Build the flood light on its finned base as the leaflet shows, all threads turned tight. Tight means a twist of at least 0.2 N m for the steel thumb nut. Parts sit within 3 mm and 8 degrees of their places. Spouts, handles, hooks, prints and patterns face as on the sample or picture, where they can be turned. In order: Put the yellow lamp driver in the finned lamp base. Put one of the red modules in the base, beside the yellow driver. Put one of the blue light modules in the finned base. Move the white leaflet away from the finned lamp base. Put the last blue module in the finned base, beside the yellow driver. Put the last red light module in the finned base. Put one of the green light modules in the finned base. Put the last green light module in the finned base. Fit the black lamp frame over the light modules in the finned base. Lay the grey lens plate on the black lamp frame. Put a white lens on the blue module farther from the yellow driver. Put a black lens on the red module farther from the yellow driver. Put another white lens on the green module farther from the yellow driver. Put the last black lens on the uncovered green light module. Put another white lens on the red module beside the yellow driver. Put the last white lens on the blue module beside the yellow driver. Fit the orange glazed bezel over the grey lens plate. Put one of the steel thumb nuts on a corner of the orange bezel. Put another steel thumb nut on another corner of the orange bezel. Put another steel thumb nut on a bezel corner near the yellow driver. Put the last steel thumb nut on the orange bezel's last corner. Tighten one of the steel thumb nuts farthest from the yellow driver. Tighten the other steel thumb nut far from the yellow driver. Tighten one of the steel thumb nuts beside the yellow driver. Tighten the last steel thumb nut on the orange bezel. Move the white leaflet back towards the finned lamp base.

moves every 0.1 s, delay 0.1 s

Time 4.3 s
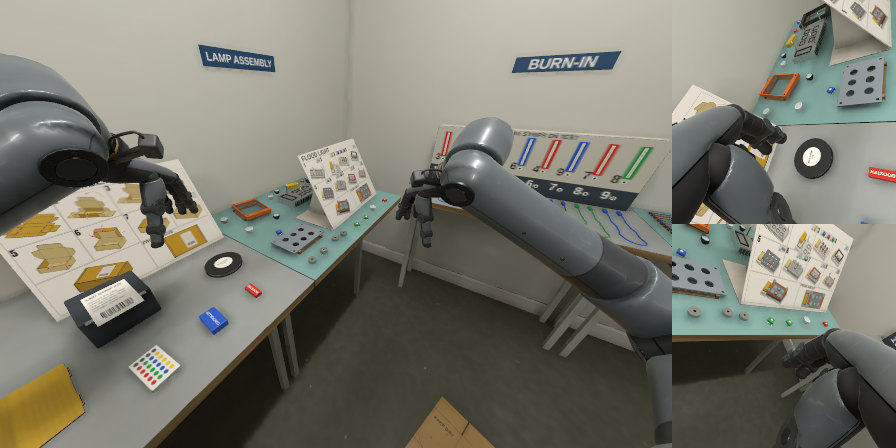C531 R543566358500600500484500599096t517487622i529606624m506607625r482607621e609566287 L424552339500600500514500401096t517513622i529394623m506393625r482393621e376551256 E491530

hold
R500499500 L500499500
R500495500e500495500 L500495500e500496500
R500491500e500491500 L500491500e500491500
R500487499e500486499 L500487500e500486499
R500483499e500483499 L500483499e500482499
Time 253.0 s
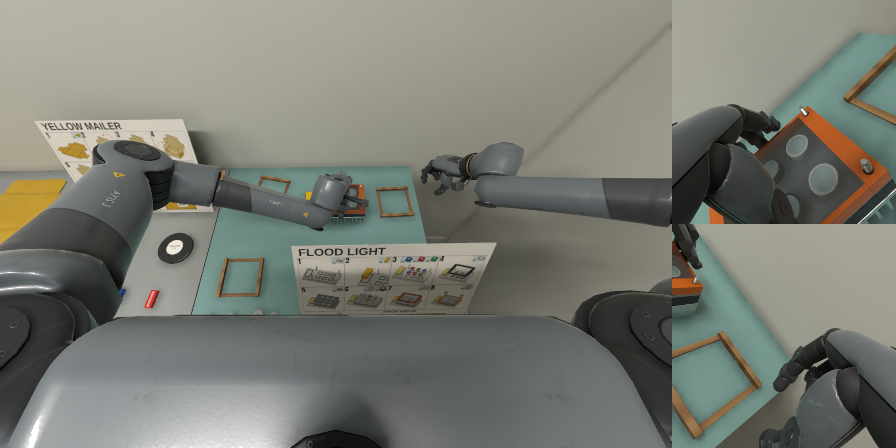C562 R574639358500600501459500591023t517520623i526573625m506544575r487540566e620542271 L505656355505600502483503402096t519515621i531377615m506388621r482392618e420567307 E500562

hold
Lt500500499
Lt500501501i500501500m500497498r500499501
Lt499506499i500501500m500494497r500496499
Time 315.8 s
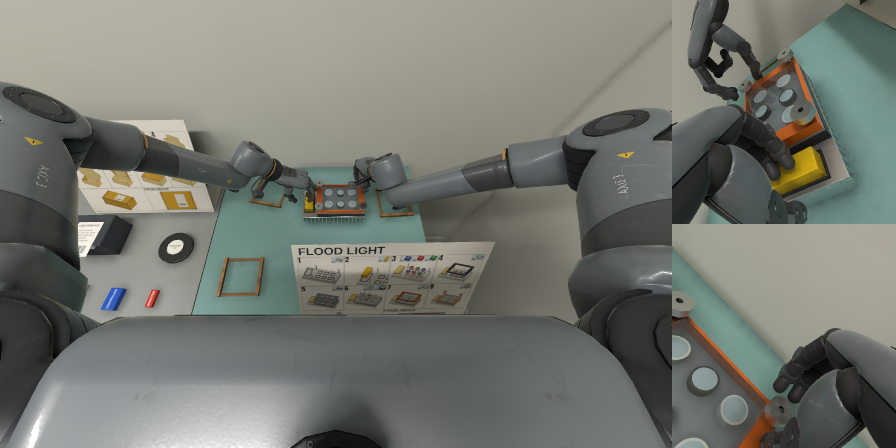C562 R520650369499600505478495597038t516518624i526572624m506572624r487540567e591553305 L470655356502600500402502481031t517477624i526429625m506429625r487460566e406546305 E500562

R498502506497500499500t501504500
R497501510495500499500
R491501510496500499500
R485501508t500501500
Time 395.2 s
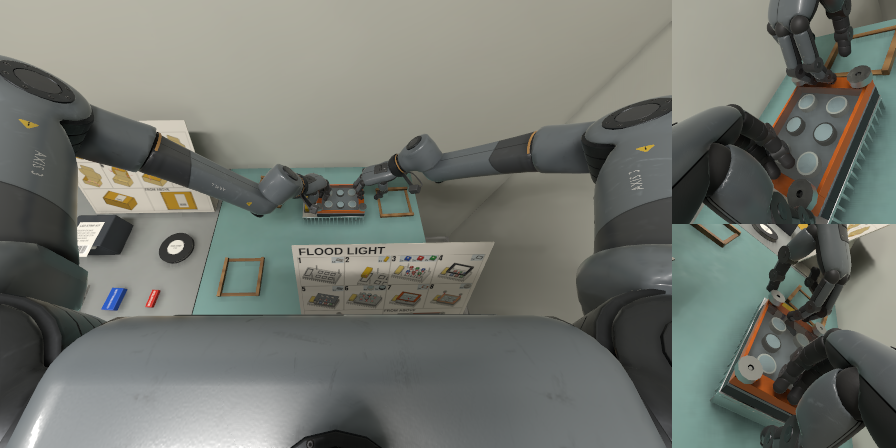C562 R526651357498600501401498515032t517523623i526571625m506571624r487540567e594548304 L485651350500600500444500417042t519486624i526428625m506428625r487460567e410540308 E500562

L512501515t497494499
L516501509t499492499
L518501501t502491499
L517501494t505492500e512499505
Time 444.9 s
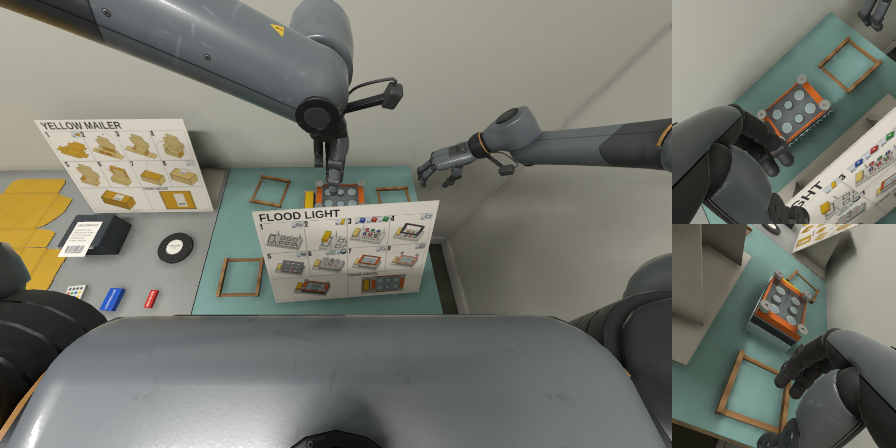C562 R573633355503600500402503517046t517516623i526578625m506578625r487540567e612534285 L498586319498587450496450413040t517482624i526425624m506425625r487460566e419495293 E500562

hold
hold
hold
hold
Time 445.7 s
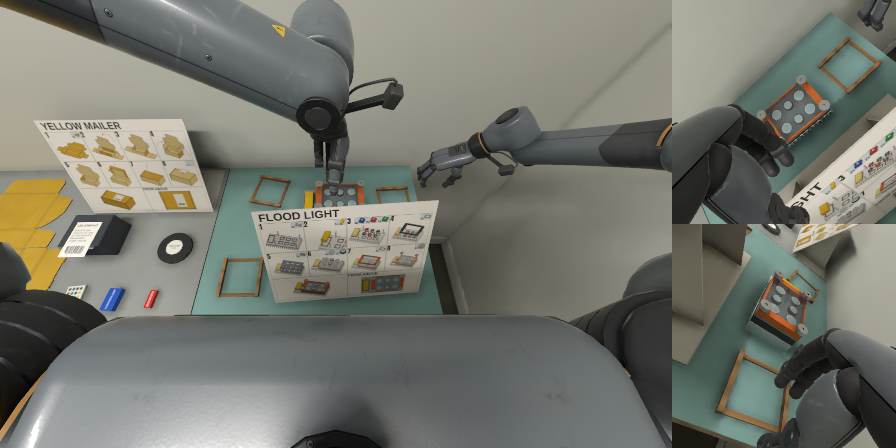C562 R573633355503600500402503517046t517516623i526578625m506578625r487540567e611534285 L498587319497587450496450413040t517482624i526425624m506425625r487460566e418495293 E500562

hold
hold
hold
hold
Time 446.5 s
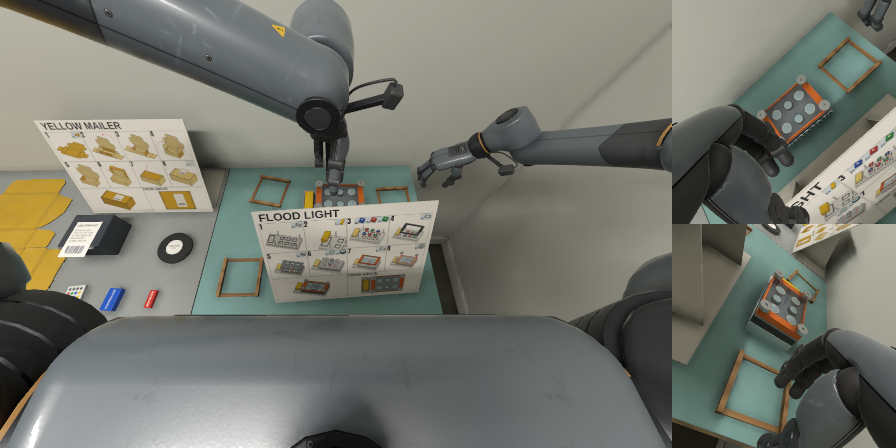C562 R573633355503600500402503517046t517516623i526578625m506578625r487540567e611534285 L498587319497587450496450413040t517482624i526425624m506425625r487460566e418495293 E500562

done
